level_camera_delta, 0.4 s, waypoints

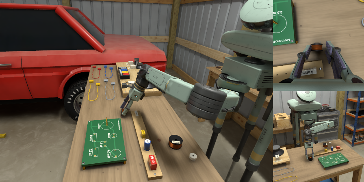R -50 477 746, -47 88 -2, -4 0 100, 47. Base. Camera 512, 1 44 90, 100 -3 0

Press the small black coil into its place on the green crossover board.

R506500500499500532500 B500500500
